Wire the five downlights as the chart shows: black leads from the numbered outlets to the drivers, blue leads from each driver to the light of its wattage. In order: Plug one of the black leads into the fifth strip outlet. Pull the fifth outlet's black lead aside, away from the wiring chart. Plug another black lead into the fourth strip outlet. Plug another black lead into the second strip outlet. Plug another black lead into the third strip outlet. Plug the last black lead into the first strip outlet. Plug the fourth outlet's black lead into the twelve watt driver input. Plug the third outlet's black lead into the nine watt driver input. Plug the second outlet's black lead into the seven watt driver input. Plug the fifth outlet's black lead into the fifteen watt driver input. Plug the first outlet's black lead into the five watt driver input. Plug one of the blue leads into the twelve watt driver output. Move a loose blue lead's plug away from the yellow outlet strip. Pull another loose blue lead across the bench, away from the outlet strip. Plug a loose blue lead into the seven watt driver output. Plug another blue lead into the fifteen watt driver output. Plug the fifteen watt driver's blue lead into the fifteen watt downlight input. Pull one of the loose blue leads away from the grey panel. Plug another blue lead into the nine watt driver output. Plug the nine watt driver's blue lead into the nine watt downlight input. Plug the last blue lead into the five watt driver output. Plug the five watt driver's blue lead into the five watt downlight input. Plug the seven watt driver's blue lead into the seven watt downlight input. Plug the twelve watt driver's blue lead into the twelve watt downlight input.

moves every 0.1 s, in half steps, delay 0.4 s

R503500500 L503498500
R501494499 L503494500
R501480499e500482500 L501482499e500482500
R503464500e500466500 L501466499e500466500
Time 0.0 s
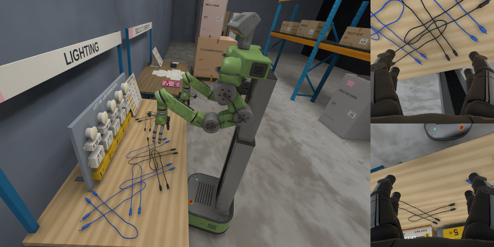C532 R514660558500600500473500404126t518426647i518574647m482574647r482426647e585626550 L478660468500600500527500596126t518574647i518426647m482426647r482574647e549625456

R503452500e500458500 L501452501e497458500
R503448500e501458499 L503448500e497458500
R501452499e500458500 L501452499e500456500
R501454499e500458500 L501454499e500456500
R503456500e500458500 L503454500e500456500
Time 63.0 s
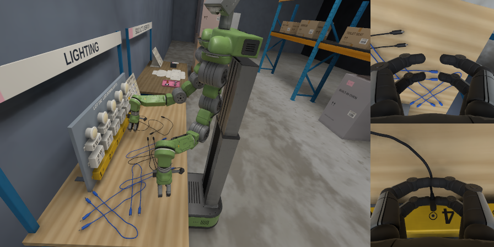C532 R419699525487599500496500400000t519493630i518505630m482511629r482489629e502626542 L490678380500600501517500401022t518519630i518481631m482481631r482519631e532633442

hold
hold
hold
hold
hold
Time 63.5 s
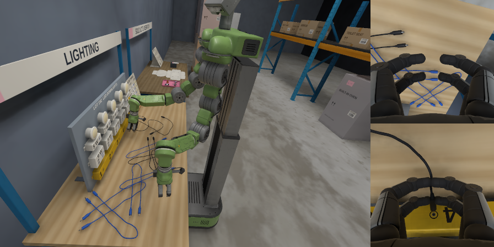C532 R418699525486599501496500400000t519493630i518505630m482511629r482489629e501625542 L491678380500600501517501401022t518519630i518481631m482481631r482519631e532633442

hold
R497498503500502500500
R494498503t499515489
R491498502
R491498502499500501500
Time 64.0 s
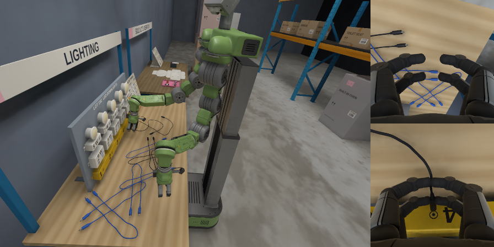C532 R417699525486599501496500400000t519493631i518505630m482511629r482489629e501625542 L491678380500600501517501401022t518519630i518481631m482481631r482519631e532633442

R494498503t500515489
R494498503
R494498503i500478483
R494496503r500522486
R491492502m500479486
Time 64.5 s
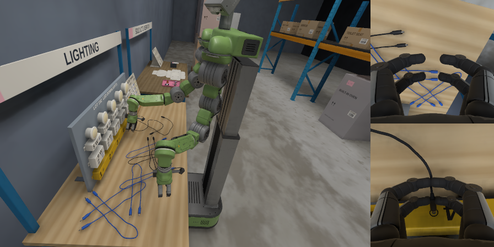C532 R415699525486599501495500400000t518493631i518505630m482511629r482489629e498624542 L491678380500600501517501401022t518519630i518481631m482481631r482519631e532633442

R490488501
R489486502
R486486502
R483488502
R480488502
